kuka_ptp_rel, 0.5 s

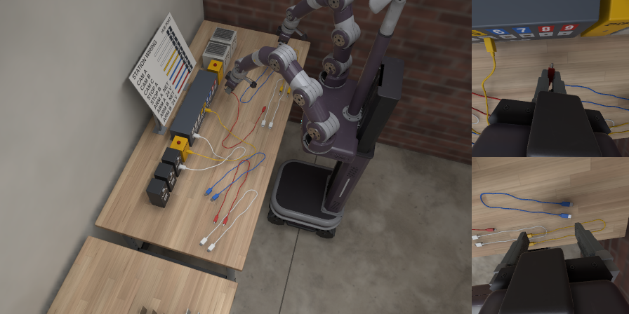R joints 27 0 13 127 12 29 -37, 350 -312 185, 22 0 -98, 0 -100 0, 94. L joints -28 41 6 90 -12 23 24, 534 -46 94, 33 -9 -94, -25 -97 0, 12. Torso joints 709. Base. Camera 133 1184 1551, 15 -50 -85, -96 -29 0

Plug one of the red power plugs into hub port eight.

L: PTP_REL {A1 -0.20, A2 8.70, A3 -1.12, A4 -11.06, A5 -6.62, A6 6.28, A7 18.01}
L: GRIP(0.0)
